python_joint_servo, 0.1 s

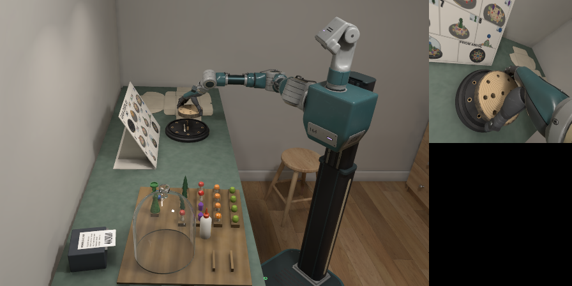R joints 110 129 -107 93 53 -62 45, 178 -733 142, -1 1 -100, 31 -95 -1, 96, tips 15 -23 117, 21 118 117, 4 117 120, -13 114 118, -28 109 99. Torso joints 718. Base. Camera 1236 729 965, -57 -67 -49, -78 62 6
arm.servo_j([1.922, 2.244, -1.862, 1.629, 0.919, -1.089, 0.780])
arm.gripper.move(0.096)
arm.move_thumb(0.015, -0.023, 0.117)
arm.move_index(0.021, 0.118, 0.117)
arm.move_middle(0.004, 0.117, 0.120)
arm.move_ring(-0.013, 0.114, 0.118)
arm.move_little(-0.028, 0.109, 0.099)
torso.move(0.718)
base.move(0.000, 0.000, 0.000)

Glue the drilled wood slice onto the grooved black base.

arm.servo_j([1.973, 2.221, -1.981, 1.489, 0.914, -0.953, 0.744])
arm.move_thumb(0.012, -0.007, 0.122)
arm.move_index(0.020, 0.103, 0.122)
arm.move_middle(0.005, 0.106, 0.122)
arm.move_ring(-0.012, 0.105, 0.120)
